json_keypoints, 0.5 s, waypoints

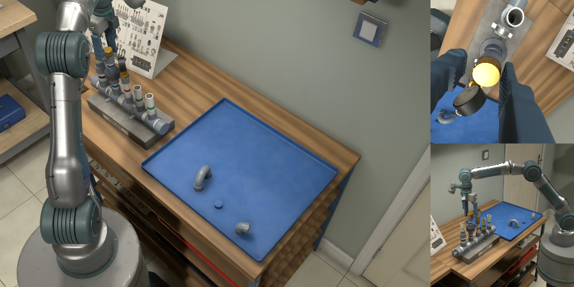R 521 408 287, 0 0 -100, 98 22 0, 48. Base. Camera -138 -607 1209, 48 40 -78, 65 -76 1
{"arm": {"points": [521.1, 408.8, 407.3, 487.9, 400.7, 287.4, 553.7, 415.6, 287.2]}, "base": [0.0, 0.0, 0.000]}

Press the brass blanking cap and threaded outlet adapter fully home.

{"arm": {"points": [518.7, 408.6, 395.3, 491.5, 402.1, 275.4, 545.7, 414.3, 275.3]}}
